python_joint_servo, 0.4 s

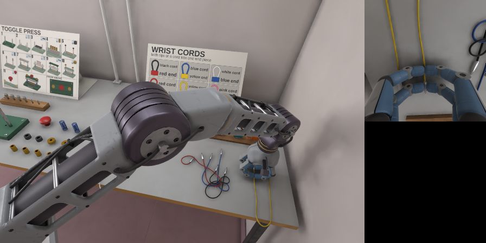R joints 3 55 61 2 62 -142, 1044 -25 4, 2 4 -100, -74 67 1, 0, tips 18 -8 130, 18 6 130, -18 9 130, -18 -10 130. Torso joints 299. Camera 601 -259 622, 38 63 -67, 87 -49 3
arm.servo_j([0.048, 0.967, 1.069, 0.043, 1.083, -2.470])
arm.gripper.move(0.000)
arm.move_thumb(0.018, -0.008, 0.130)
arm.move_index(0.018, 0.006, 0.130)
arm.move_middle(-0.018, 0.009, 0.130)
arm.move_ring(-0.018, -0.010, 0.130)
torso.move(0.299)

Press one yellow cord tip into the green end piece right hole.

arm.servo_j([0.048, 0.946, 1.055, 0.043, 1.119, -2.468])
arm.move_thumb(0.018, 0.002, 0.124)
arm.move_index(0.018, -0.008, 0.121)
arm.move_middle(-0.018, -0.005, 0.122)
arm.move_ring(-0.018, 0.003, 0.122)
